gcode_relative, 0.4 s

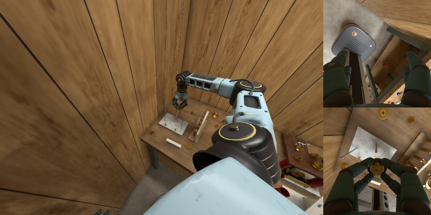R 436 -515 972, 0 0 -100, -71 -71 0, 12, tips 20 -13 131, 19 15 131, -19 15 131, -19 -16 131. L 239 171 837, 11 -37 -92, 67 -65 35, 112, tips 19 66 131, 19 -66 131, -19 -66 131, -19 66 131. Base. Head -42 45. Camera 111 -56 1503, 53 -47 -71, -67 -74 0

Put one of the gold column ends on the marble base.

T1 G91 G1 X13.1 Y-12.1 Z-18.1 A0.1 B0.1 C0.0 S0.0
T2 G91 G1 X0.6 Y-0.2 Z-0.1
